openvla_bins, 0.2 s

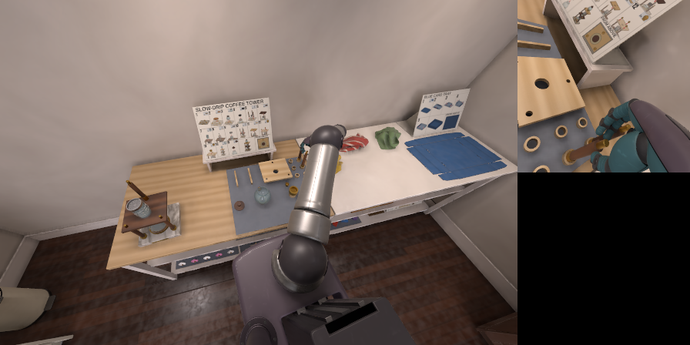R 290 -121 1045, 0 60 80, -75 -52 39, 23, tips 15 29 124, 23 66 125, 7 66 125, -10 40 65, -21 39 59. Base. Camera 920, 0 -60 -80

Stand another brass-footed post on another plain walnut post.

128 136 139 128 128 128 66 128 126 128 129 129 128 127 128 128 128 128 130 128 128 129 128 128 128
